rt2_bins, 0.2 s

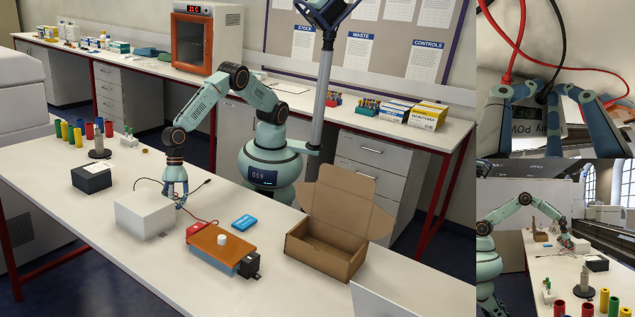R 631 -183 950, 31 16 -94, 32 91 26, 16, tips 0 -29 145, 7 4 147, -10 0 148. Base. Camera 1723 379 1697, -87 -27 -41, -32 95 5

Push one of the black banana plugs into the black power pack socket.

0 128 128 128 125 123 127 255 128 129 130 125 126 128 136 134 127 128 128 128
